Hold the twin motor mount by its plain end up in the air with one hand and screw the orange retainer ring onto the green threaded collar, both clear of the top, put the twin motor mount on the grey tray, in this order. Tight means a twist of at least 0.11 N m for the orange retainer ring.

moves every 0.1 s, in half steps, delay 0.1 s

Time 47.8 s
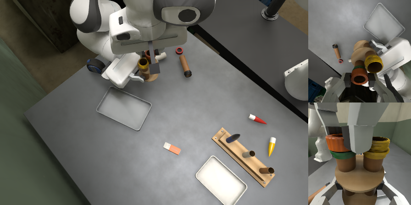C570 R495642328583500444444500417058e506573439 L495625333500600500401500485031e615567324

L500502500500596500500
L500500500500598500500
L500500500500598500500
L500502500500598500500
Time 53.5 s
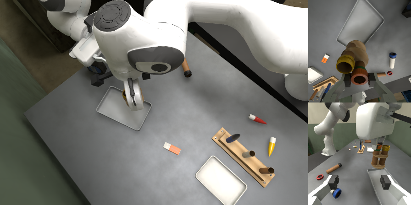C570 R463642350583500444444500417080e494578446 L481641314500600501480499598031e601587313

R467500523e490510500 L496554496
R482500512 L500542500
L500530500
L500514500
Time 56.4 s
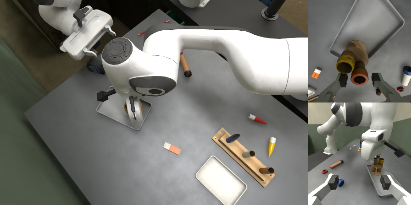C570 R455642355583500444444500417080e491580447 L479662312500600500480500598048e599594310

L500496500
L500484500
L502466502
L506450502
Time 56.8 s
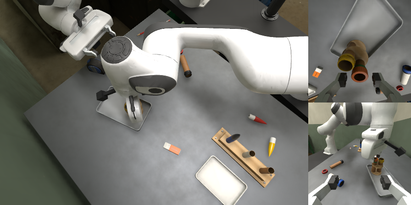C570 R455642355583500444444500417080e491580447 L479660312500600500480500598048e599594310

L516444502
L534452505
L546462507
L548470509
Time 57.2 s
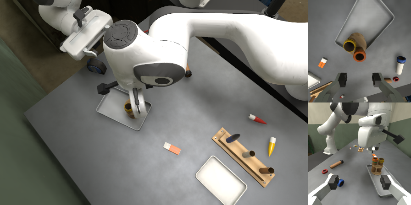C570 R455642355583500444444500417080e491580447 L485649313500600500480500598048e603587310

L542476509
L536482507
L526488505
hold
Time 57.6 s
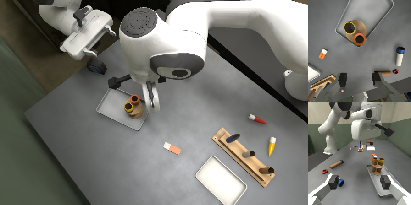C570 R455642355583500444444500417080e491580447 L493644315500600500480500598048e612577309

L502498500
hold
hold
hold
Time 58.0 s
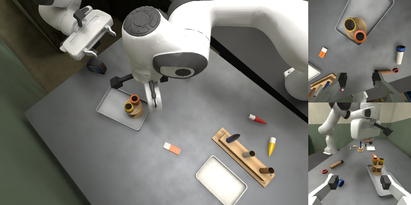C570 R455642355583500444444500417080e491580447 L494643315500600500480500598048e613576308

hold
hold
hold
hold
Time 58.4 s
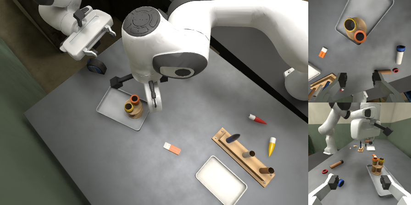C570 R455642355583500444444500417080e491580447 L494644315500600500480500598048e613576308

done
